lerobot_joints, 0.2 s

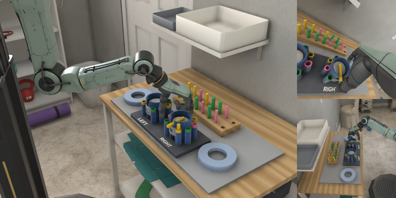R joints 13 -5 111 9 -69 -15, 532 -59 157, 0 -1 -100, 100 1 0, 67, tips 19 -3 149, 19 114 150, 8 53 90, -13 48 79. Torso joints 775. Base. Camera 259 -1115 857, 13 85 -51, 98 -17 -4
{"j1.pos": 13.4, "j2.pos": -5.5, "j3.pos": 111.1, "j4.pos": 8.6, "j5.pos": -69.5, "j6.pos": -14.5, "grip.pos": 59, "thumb_x.pos": 19.1, "thumb_y.pos": -3.0, "thumb_z.pos": 149.0, "index_x.pos": 19.3, "index_y.pos": 114.4, "index_z.pos": 150.3, "middle_x.pos": 8.1, "middle_y.pos": 52.8, "middle_z.pos": 89.9, "ring_x.pos": -13.2, "ring_y.pos": 48.4, "ring_z.pos": 79.4, "t1.pos": 775.1, "forward.pos": 0.0, "left.pos": 0.0, "turn_left.pos": 0.0}

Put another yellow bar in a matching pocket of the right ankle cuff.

{"j1.pos": 16.5, "j2.pos": -4.2, "j3.pos": 109.9, "j4.pos": 15.9, "j5.pos": -72.2, "j6.pos": -26.0, "grip.pos": 58, "thumb_x.pos": 19.1, "thumb_y.pos": -2.9, "thumb_z.pos": 149.0, "index_x.pos": 19.4, "index_y.pos": 113.8, "index_z.pos": 150.3, "middle_x.pos": 8.1, "middle_y.pos": 52.9, "middle_z.pos": 89.9, "ring_x.pos": -13.2, "ring_y.pos": 48.4, "ring_z.pos": 79.5, "t1.pos": 775.1, "forward.pos": 0.0, "left.pos": 0.0, "turn_left.pos": 0.0}
